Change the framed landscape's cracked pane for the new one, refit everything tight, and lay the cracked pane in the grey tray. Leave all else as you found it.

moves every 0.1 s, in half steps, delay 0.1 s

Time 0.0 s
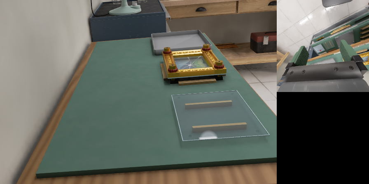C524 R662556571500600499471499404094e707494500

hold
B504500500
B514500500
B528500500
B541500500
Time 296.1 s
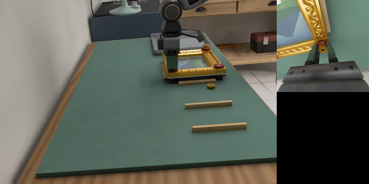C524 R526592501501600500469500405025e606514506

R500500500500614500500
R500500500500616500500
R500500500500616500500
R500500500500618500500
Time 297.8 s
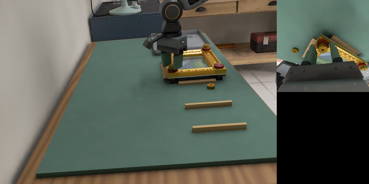C524 R526593501500600500431501572043e606514506

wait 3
R500494500
R501488501
R506480498500498500500
R512476492500490500504
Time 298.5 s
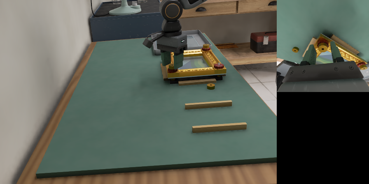C524 R526590501500600500431501572043e607513506

R532480479500474500500
R553486469500460500500
R570492459500448500500
R581498452501442499500
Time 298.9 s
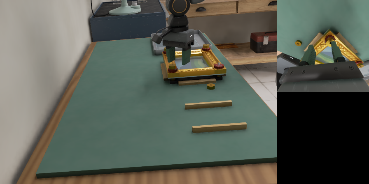C524 R535587495500600500416500554047e616506504

R585502451500438500500
R579506454499440499500
R563520463499452499500
R544536474500466500500
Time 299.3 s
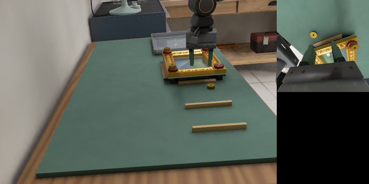C524 R554589484500600500400500508047e628500501

R523550487500482500500
R509554495
R501544499
R500526500500500500500
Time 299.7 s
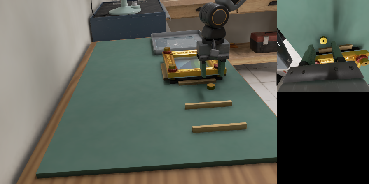C524 R557598483500600500400500500047e625501500

hold
hold
hold
hold
hold
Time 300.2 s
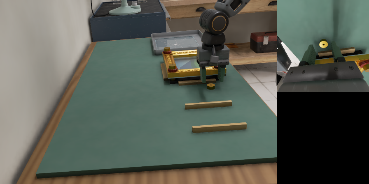C524 R557600483500600500400500500047e625502500

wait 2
R499508501
R497518500500500500486
R497524500
R499524501
